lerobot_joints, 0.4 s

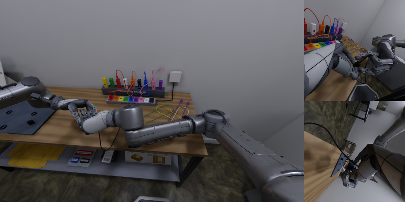R joints 63 14 -77 118 17 -35 -31, 424 307 172, 63 71 -32, -75 66 -3, 15, tips 15 29 134, 17 73 135, 7 47 80, -11 43 72. L joints 19 88 -24 110 153 -63 -12, 432 316 151, -56 -66 -50, -77 64 1, 3, tips 18 -38 122, 19 -65 123, 7 -48 68, -11 -47 60. Torso joints 651. Base. Head 4 42. Camera 138 9 556, 74 5 -67, 7 -100 0
{"right_j1.pos": 63.3, "right_j2.pos": 13.6, "right_j3.pos": -77.4, "right_j4.pos": 117.9, "right_j5.pos": 17.3, "right_j6.pos": -34.9, "right_j7.pos": -31.3, "right_grip.pos": 15, "right_thumb_x.pos": 15.0, "right_thumb_y.pos": 28.6, "right_thumb_z.pos": 133.9, "right_index_x.pos": 16.7, "right_index_y.pos": 73.4, "right_index_z.pos": 135.3, "right_middle_x.pos": 6.7, "right_middle_y.pos": 46.7, "right_middle_z.pos": 80.2, "right_ring_x.pos": -10.6, "right_ring_y.pos": 43.3, "right_ring_z.pos": 71.7, "left_j1.pos": 19.2, "left_j2.pos": 88.3, "left_j3.pos": -24.2, "left_j4.pos": 110.0, "left_j5.pos": 153.3, "left_j6.pos": -62.9, "left_j7.pos": -12.4, "left_grip.pos": 3, "left_thumb_x.pos": 17.6, "left_thumb_y.pos": -38.0, "left_thumb_z.pos": 121.7, "left_index_x.pos": 18.5, "left_index_y.pos": -65.4, "left_index_z.pos": 122.9, "left_middle_x.pos": 7.1, "left_middle_y.pos": -48.3, "left_middle_z.pos": 67.8, "left_ring_x.pos": -10.7, "left_ring_y.pos": -46.9, "left_ring_z.pos": 60.2, "t1.pos": 651.4, "forward.pos": 0.0, "left.pos": 0.0, "turn_left.pos": 0.0, "pan.pos": 4.2, "tilt.pos": 42.2}

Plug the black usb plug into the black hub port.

{"right_j1.pos": 63.3, "right_j2.pos": 13.6, "right_j3.pos": -77.4, "right_j4.pos": 117.9, "right_j5.pos": 17.3, "right_j6.pos": -34.9, "right_j7.pos": -31.3, "right_grip.pos": 7, "right_thumb_x.pos": 16.0, "right_thumb_y.pos": 32.6, "right_thumb_z.pos": 133.9, "right_index_x.pos": 16.4, "right_index_y.pos": 66.8, "right_index_z.pos": 135.4, "right_middle_x.pos": 6.8, "right_middle_y.pos": 46.6, "right_middle_z.pos": 80.4, "right_ring_x.pos": -10.6, "right_ring_y.pos": 44.1, "right_ring_z.pos": 71.8, "left_j1.pos": 19.2, "left_j2.pos": 88.3, "left_j3.pos": -24.2, "left_j4.pos": 110.1, "left_j5.pos": 153.2, "left_j6.pos": -62.8, "left_j7.pos": -12.4, "left_grip.pos": 0, "left_thumb_x.pos": 16.7, "left_thumb_y.pos": -52.0, "left_thumb_z.pos": 116.6, "left_index_x.pos": 20.8, "left_index_y.pos": -52.2, "left_index_z.pos": 117.0, "left_middle_x.pos": 7.1, "left_middle_y.pos": -48.1, "left_middle_z.pos": 67.8, "left_ring_x.pos": -10.7, "left_ring_y.pos": -47.0, "left_ring_z.pos": 60.2, "t1.pos": 651.4, "forward.pos": 0.0, "left.pos": 0.2, "turn_left.pos": 0.0, "pan.pos": 4.2, "tilt.pos": 42.2}
